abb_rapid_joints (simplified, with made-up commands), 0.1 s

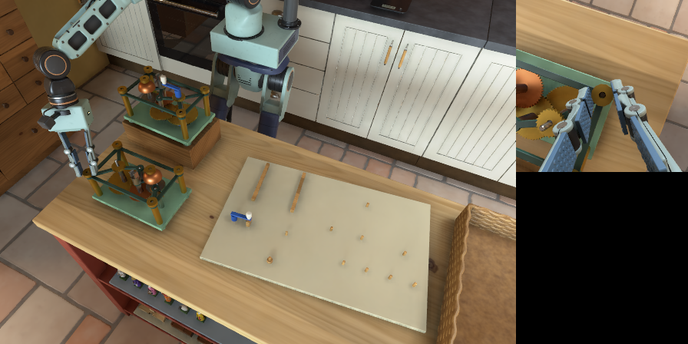R joints 14 61 -1 52 19 55 -57, 755 -119 962, 29 18 -94, 55 -84 0, 26. Torso joints 402. Base. Camera 1120 558 1703, -58 -26 -77, -42 91 1
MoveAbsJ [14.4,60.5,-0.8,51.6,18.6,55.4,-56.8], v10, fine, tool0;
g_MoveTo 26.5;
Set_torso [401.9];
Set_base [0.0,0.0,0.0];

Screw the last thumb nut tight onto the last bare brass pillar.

MoveAbsJ [5.8,55.8,-11.5,61.8,22.2,45.7,-31.0], v500, fine, tool0;
g_MoveTo 14.6;
Set_base [0.1,0.2,0.0];
